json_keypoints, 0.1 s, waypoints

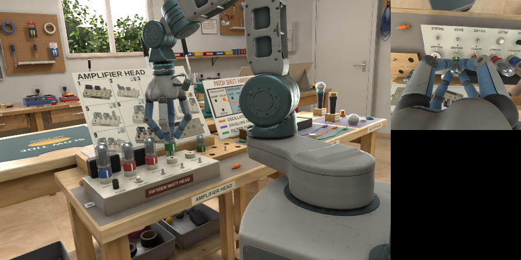R 483 -55 132, 0 0 -100, 87 50 0, 23, tips 0 -21 157, 22 0 157, 0 21 157, -20 0 157. Base. Camera -30 525 306, 57 -79 -22, -82 -58 -7
{"arm": {"points": [482.9, -55.0, 252.1, 463.9, -65.8, 132.2, 501.3, -44.4, 132.1], "thumb": [0.0, -20.8, 157.0], "index": [21.8, 0.0, 157.2], "middle": [0.0, 21.3, 157.1], "ring": [-20.4, 0.0, 157.3]}, "base": [0.0, 0.0, 0.000]}

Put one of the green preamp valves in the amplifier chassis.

{"arm": {"points": [482.7, -55.9, 249.3, 470.0, -62.9, 129.3, 494.8, -48.7, 129.2], "thumb": [0.0, -9.0, 151.5], "index": [3.8, 0.0, 148.6], "middle": [0.0, 3.4, 148.5], "ring": [-2.4, 0.0, 148.0]}, "base": [0.3, 0.0, 0.001]}
